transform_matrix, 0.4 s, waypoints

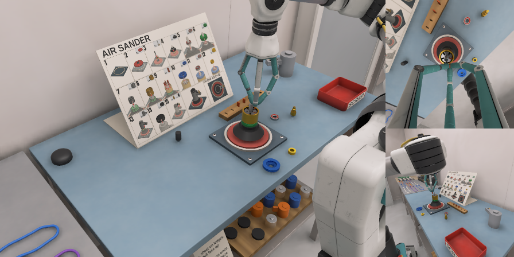R 427 -167 150, 0 0 -100, -99 -14 0, 1, tips 0 -7 199, 7 4 199, -5 3 200. Base. Camera -90 494 705, 60 -51 -62, -65 -76 -1
matrix: 0.143 -0.990 0.002 0.427 -0.990 -0.143 0.001 -0.167 -0.001 -0.002 -1.000 0.150; gripper: 0.001; thumb: 0.000 -0.007 0.199; index: 0.007 0.004 0.199; middle: -0.005 0.003 0.200
base: 0.000 0.000 0.000

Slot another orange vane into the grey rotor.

matrix: 0.140 -0.990 0.001 0.427 -0.990 -0.140 0.003 -0.168 -0.003 -0.001 -1.000 0.141; gripper: 0.000; thumb: 0.000 -0.004 0.199; index: 0.001 0.000 0.197; middle: 0.000 0.000 0.198
